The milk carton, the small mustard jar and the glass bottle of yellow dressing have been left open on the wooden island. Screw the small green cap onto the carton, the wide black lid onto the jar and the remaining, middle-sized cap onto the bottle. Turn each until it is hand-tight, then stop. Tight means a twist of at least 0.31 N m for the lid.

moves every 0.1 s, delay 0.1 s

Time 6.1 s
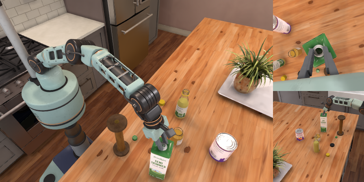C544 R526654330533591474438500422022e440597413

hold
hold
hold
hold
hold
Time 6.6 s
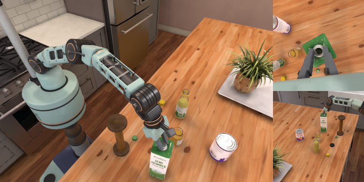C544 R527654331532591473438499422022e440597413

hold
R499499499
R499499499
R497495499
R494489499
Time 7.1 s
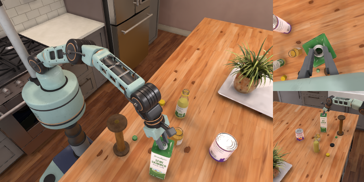C544 R526654331533591474438500422022e439597412

R487483506
R476480518
R463484524
R454492528
R457502526500500500500
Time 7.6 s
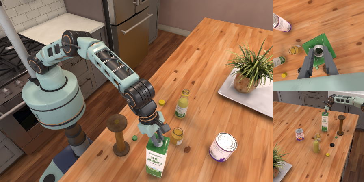C544 R518649334533591474438500422022e434582421

R467510520
R479512511
R489511505
R496508502
hold
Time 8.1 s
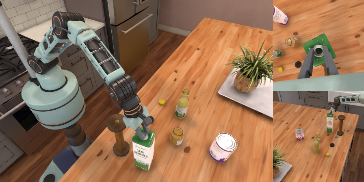C544 R508653340533591474438500422022e429574426

hold
hold
hold
R499499500500500500510
R499500500
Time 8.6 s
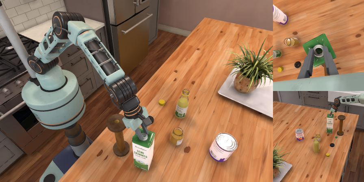C544 R508654341533591474438500422022e430574426

hold
hold
hold
hold
hold
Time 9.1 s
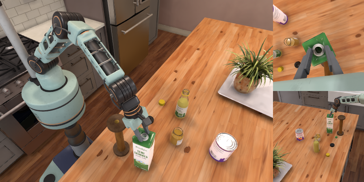C544 R508654341533591473438500422032e430574426

hold
hold
hold
hold
hold
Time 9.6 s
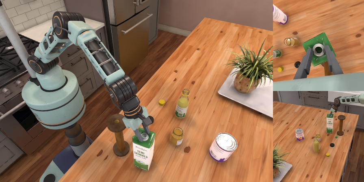C544 R508654341533591474438500422032e430574426

hold
R498499498
hold
hold
hold
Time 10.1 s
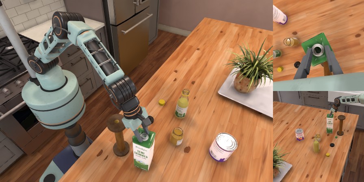C544 R508654340533591473438500422032e429574426

hold
hold
R500491501
R501481501500501500505
R508468509502505500500
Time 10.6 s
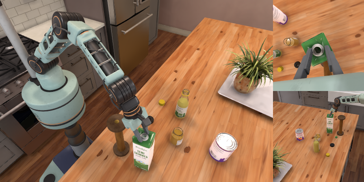C544 R508653340533591474438500422033e429573426

R518463518504512501500
R531475532508525502500
R541495543512537503500
R540518550513546503500
R533533554512551504500
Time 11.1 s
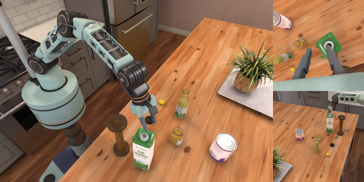C544 R517644350524594474419505442037e438580433

R507542552509554504500e533532537
R477544546507555505500
R450544535504554504500
R437542526502551504500
R436547518501539504500
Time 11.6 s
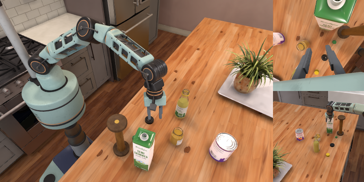C544 R515660369501597476401503510037e447587449

R441555511500527503500
R457565509
R472572508
R485573506
R492570502
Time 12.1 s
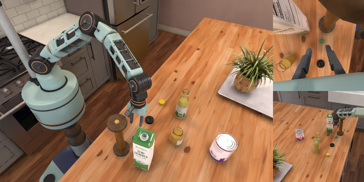C544 R496684373491597478408500539037e449590455

R497558501
R499543501
R499525499
hold
hold
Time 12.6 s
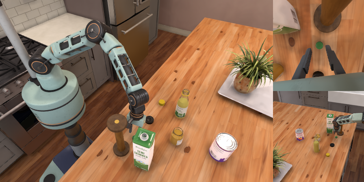C544 R495703373491597478408500539037e453597453

hold
hold
hold
R500499500
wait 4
R501500501
hold
hold
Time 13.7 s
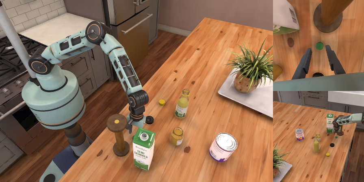C544 R495703373491597478408500539037e453598453

hold
hold
R499508501
R499517502
R499526502
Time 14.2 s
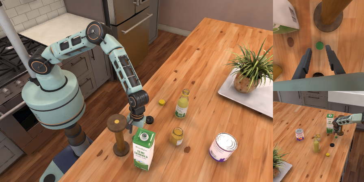C544 R495705374491597478408500539037e454598453

R500528501
R500524500
R499518500
R500510500
hold
